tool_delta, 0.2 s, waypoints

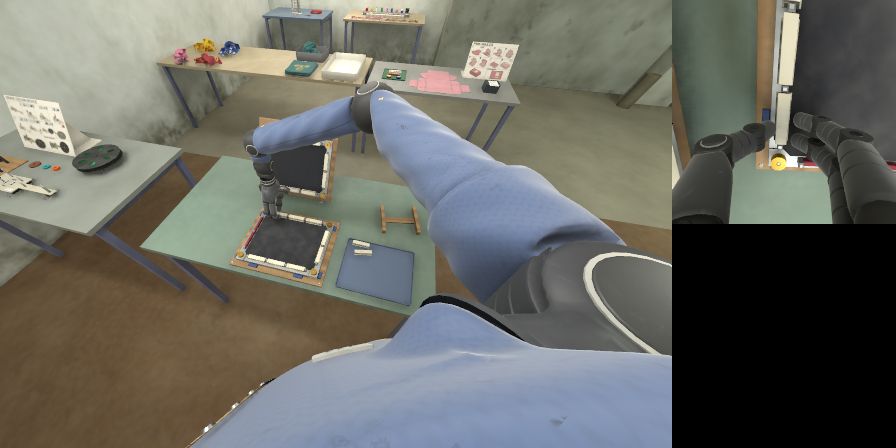R -279 809 687, -1 100 -3, -23 -3 -97, 21, tips 0 -22 177, 15 21 178, -15 21 178. Base. Camera 872, 0 80 60, 100 0 0

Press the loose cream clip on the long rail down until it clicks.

R506516494503500502502t500499500i500500500m500501500 B500500500
